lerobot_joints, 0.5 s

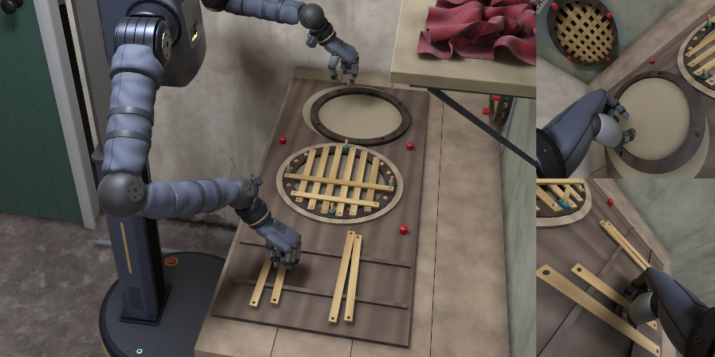R joints 3 61 -52 113 -3 -54 71, 383 -322 29, -1 -14 -99, 100 -5 0, 5, tips 15 32 124, 16 60 126, 7 44 71, -10 40 63, -21 40 57. L joints -6 49 -7 110 35 -57 20, 468 362 124, 0 0 -100, -100 6 0, 12, tips 15 -28 124, 15 -66 126, 6 -44 74, -10 -40 66, -21 -39 60. Torso joints 860. Base. Camera 541 -1525 1285, -12 76 -63, 99 15 -1
{"right_j1.pos": 2.6, "right_j2.pos": 60.9, "right_j3.pos": -51.7, "right_j4.pos": 112.9, "right_j5.pos": -2.7, "right_j6.pos": -54.3, "right_j7.pos": 71.4, "right_grip.pos": 5, "right_thumb_x.pos": 15.0, "right_thumb_y.pos": 32.0, "right_thumb_z.pos": 124.3, "right_index_x.pos": 15.6, "right_index_y.pos": 60.0, "right_index_z.pos": 125.8, "right_middle_x.pos": 6.7, "right_middle_y.pos": 44.0, "right_middle_z.pos": 71.5, "right_ring_x.pos": -9.6, "right_ring_y.pos": 40.1, "right_ring_z.pos": 63.5, "right_little_x.pos": -21.1, "right_little_y.pos": 39.6, "right_little_z.pos": 56.7, "left_j1.pos": -5.9, "left_j2.pos": 49.0, "left_j3.pos": -7.1, "left_j4.pos": 110.0, "left_j5.pos": 35.4, "left_j6.pos": -57.0, "left_j7.pos": 19.6, "left_grip.pos": 12, "left_thumb_x.pos": 15.2, "left_thumb_y.pos": -28.2, "left_thumb_z.pos": 124.3, "left_index_x.pos": 15.4, "left_index_y.pos": -66.0, "left_index_z.pos": 125.9, "left_middle_x.pos": 6.4, "left_middle_y.pos": -43.9, "left_middle_z.pos": 73.9, "left_ring_x.pos": -9.9, "left_ring_y.pos": -40.5, "left_ring_z.pos": 66.2, "left_little_x.pos": -21.4, "left_little_y.pos": -38.9, "left_little_z.pos": 59.5, "t1.pos": 859.7, "forward.pos": 0.0, "left.pos": 0.0, "turn_left.pos": 0.0}

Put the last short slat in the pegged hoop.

{"right_j1.pos": 4.5, "right_j2.pos": 64.1, "right_j3.pos": -52.3, "right_j4.pos": 117.6, "right_j5.pos": 0.1, "right_j6.pos": -56.8, "right_j7.pos": 71.3, "right_grip.pos": 0, "right_thumb_x.pos": 16.1, "right_thumb_y.pos": 44.4, "right_thumb_z.pos": 120.8, "right_index_x.pos": 17.3, "right_index_y.pos": 48.5, "right_index_z.pos": 122.3, "right_middle_x.pos": 6.7, "right_middle_y.pos": 44.1, "right_middle_z.pos": 66.2, "right_ring_x.pos": -9.5, "right_ring_y.pos": 40.0, "right_ring_z.pos": 58.3, "right_little_x.pos": -20.9, "right_little_y.pos": 39.7, "right_little_z.pos": 53.9, "left_j1.pos": -5.9, "left_j2.pos": 49.0, "left_j3.pos": -7.2, "left_j4.pos": 109.9, "left_j5.pos": 35.3, "left_j6.pos": -56.9, "left_j7.pos": 19.5, "left_grip.pos": 12, "left_thumb_x.pos": 15.0, "left_thumb_y.pos": -28.1, "left_thumb_z.pos": 124.3, "left_index_x.pos": 15.0, "left_index_y.pos": -66.2, "left_index_z.pos": 125.9, "left_middle_x.pos": 6.3, "left_middle_y.pos": -44.1, "left_middle_z.pos": 73.6, "left_ring_x.pos": -9.9, "left_ring_y.pos": -40.5, "left_ring_z.pos": 65.6, "left_little_x.pos": -20.6, "left_little_y.pos": -39.0, "left_little_z.pos": 59.0, "t1.pos": 860.8, "forward.pos": -0.1, "left.pos": 0.0, "turn_left.pos": 0.0}
